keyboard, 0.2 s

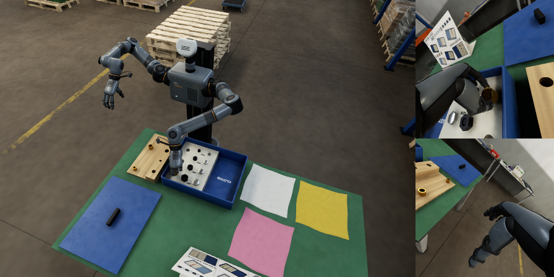R -542 926 1091, 0 100 0, -38 0 -92, 96, tips 17 -13 122, 29 106 123, 6 107 125, -18 107 121. L -149 1064 677, 0 100 0, -16 0 99, 16, tips 16 -23 123, 25 -65 125, 6 -45 63, -14 -43 56. Base. Camera 1985, 2 76 65, 100 -3 0

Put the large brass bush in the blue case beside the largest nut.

L> f2 x15
